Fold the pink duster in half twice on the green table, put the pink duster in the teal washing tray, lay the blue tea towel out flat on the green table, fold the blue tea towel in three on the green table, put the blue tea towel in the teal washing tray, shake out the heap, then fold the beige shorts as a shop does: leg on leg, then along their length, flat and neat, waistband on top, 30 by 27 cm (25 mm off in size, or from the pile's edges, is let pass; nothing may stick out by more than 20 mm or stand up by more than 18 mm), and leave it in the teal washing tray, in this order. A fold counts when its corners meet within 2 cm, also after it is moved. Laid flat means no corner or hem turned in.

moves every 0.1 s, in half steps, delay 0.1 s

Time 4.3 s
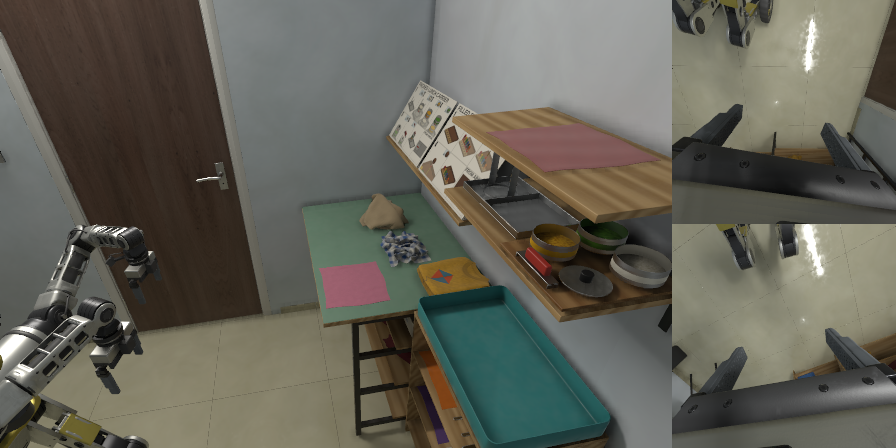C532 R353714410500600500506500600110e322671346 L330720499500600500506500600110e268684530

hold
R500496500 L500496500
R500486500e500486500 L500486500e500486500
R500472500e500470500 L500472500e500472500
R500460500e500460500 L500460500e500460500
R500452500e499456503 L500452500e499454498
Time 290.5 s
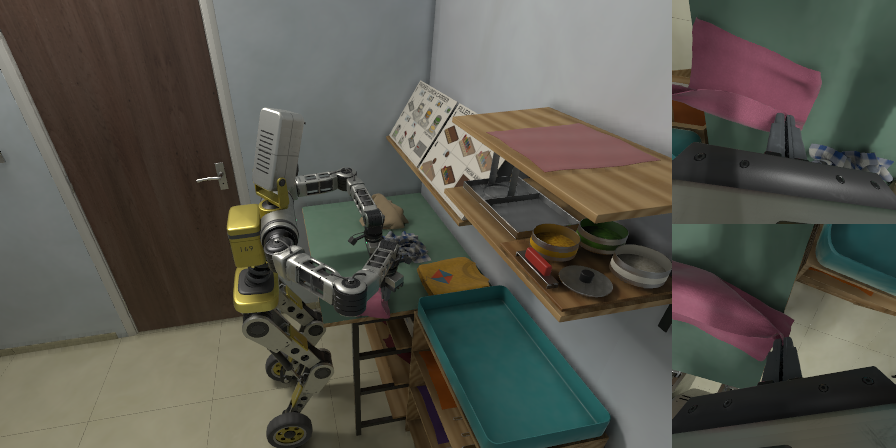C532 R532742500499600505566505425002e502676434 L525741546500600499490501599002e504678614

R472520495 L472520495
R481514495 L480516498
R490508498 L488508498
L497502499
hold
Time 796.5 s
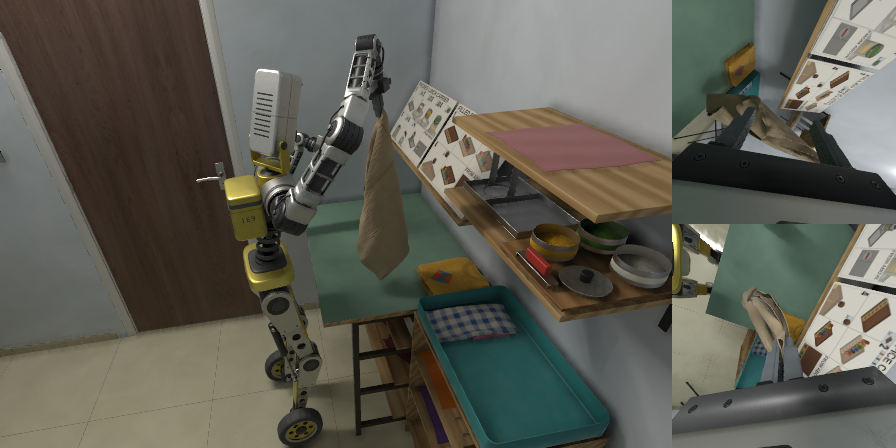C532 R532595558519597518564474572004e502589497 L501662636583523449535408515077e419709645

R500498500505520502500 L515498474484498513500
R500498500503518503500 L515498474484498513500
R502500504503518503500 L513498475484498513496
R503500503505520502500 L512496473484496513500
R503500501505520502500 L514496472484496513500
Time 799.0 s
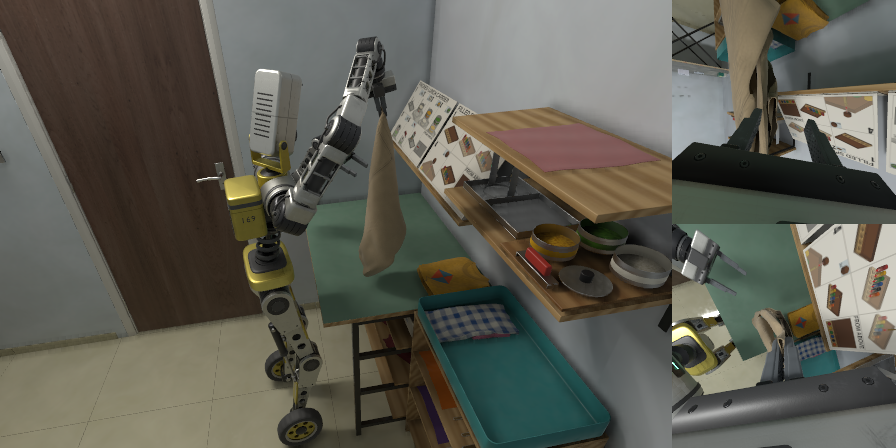C532 R535596559522595521597477502004e501588495 L519660595573533441567482572057e444701652

R500500500503510501500 L509500470486496513500
R500500500503508501500 L509500474488496512500
R500498500503508501500 L506500480491498508500
L504500485493498505500
L503500492497498503500
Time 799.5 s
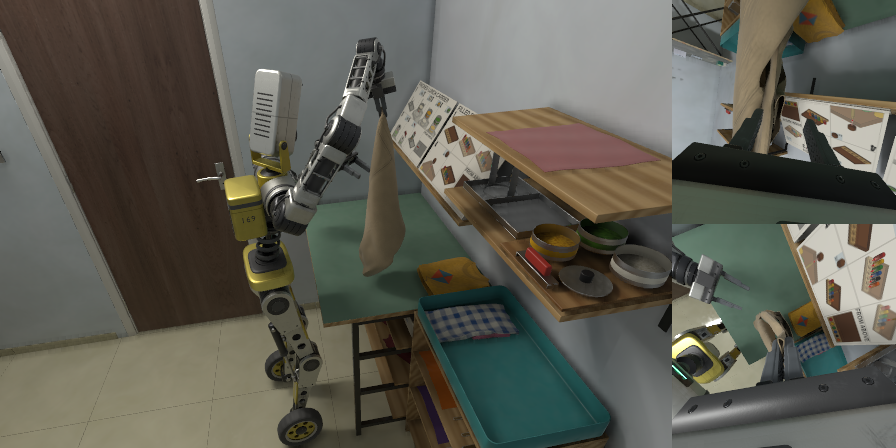C532 R535596559523595521597478492004e501588495 L522660588572534439565498576057e451701648

R498498501500502500500
hold
R500500500500500500500 L498500501
hold
R500498500
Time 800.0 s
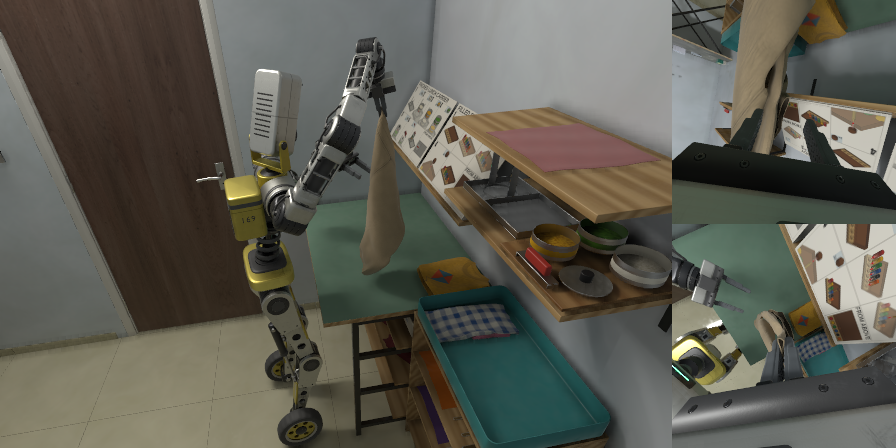C532 R535596559523595521597478491004e501588495 L522660587572534439565500576057e452701648

hold
hold
hold
hold
hold
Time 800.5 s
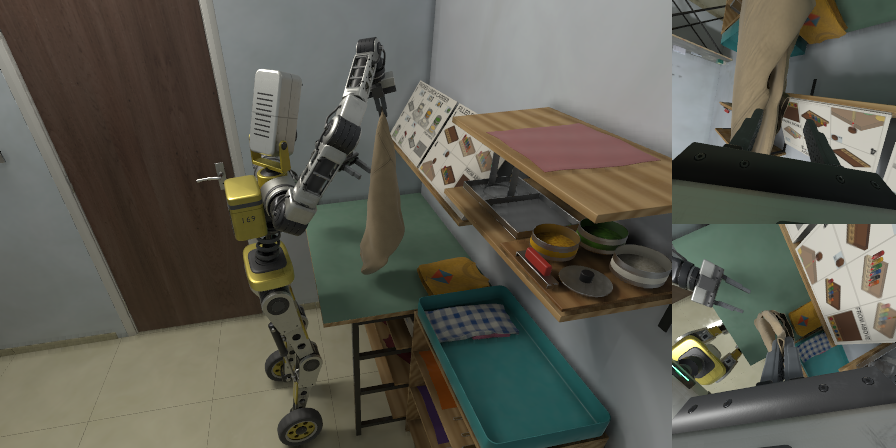C532 R535596559523595521597478491004e501588495 L522660587572534439565500576057e452701648

hold
hold
hold
hold
hold
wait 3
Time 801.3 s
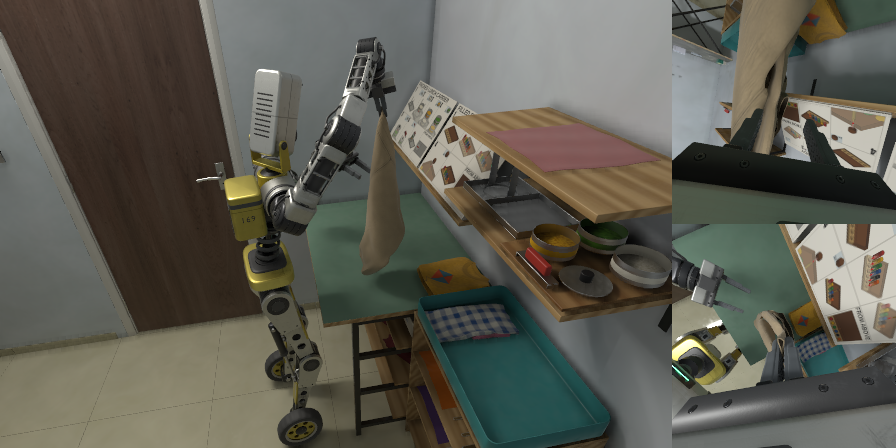C532 R535596559523595521597478491004e501588495 L522660587572534439565500576057e452701648

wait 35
L509500500500502500496
L518500501500502500490
L526502500500502500500
L530502498500504500493
L533502495e521500484
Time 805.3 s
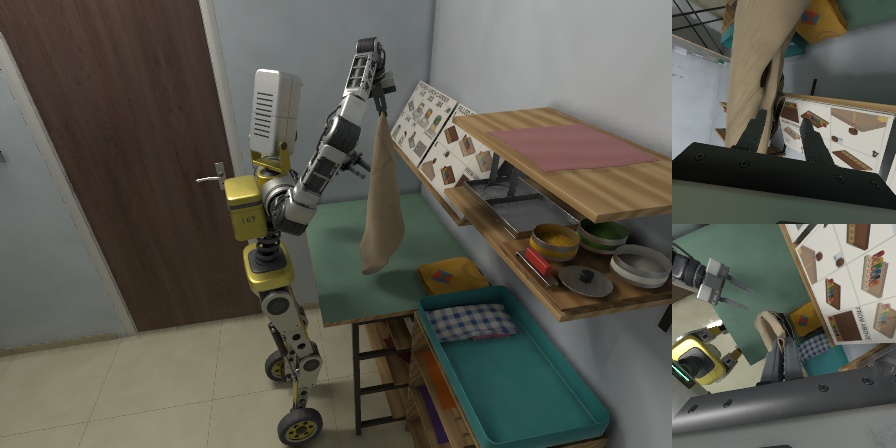C532 R535596559523595521597478491004e501588495 L526660587571534438566500575040e454700647

L535504491500504500500
L536506487500506500500
L532508484500506500497
L527508482500504500500
L521508482499504498500
